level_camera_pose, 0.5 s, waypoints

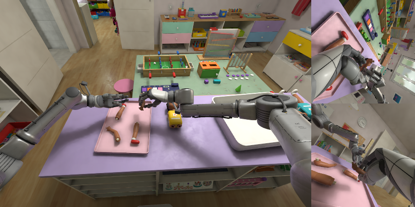R -65 533 504, -67 74 7, -72 -68 15, 14, tips 16 37 133, 25 67 135, 7 67 134, -11 46 60. L -171 490 520, 97 -24 -2, -21 -84 -50, 41, tips 14 -22 134, 25 -79 135, 7 -79 135, -11 -44 71. Base. Head -3 46. Camera 1389, 0 72 69, 100 0 0
R484633376433574507428432515014t500500500i500500500m500500500r500500500 L457622380597476498479416450041t500500500i500500500m500500500r500500500 B500500500 E500500

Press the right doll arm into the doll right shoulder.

R489626374408540500460408502000t500512496i500495499m499493498r500499501 L471627388595468502474420447040
